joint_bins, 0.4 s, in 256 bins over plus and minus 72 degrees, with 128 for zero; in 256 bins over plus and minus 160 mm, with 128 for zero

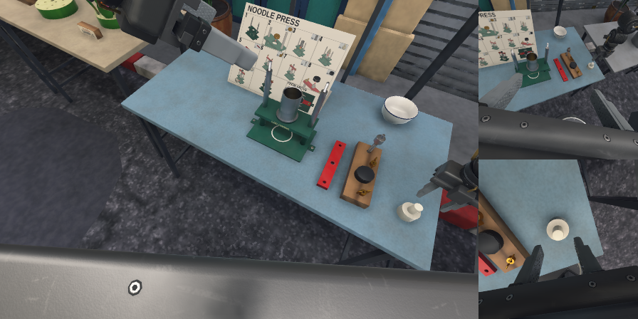R joints 105 77 -125 118 -70 -7 -12, 359 -495 118, 0 0 -100, -63 -78 0, 50. L joints 122 36 -70 138 -62 5 -30, 401 40 512, 38 -67 -64, -86 -50 1, 110. Torso joints 709. Base. Camera 118 4 670, 52 3 -85, 6 -100 0

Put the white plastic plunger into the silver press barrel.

124 127 127 126 133 126 126 115 128 128 128 128 128 128 128 255 128 128 128 128
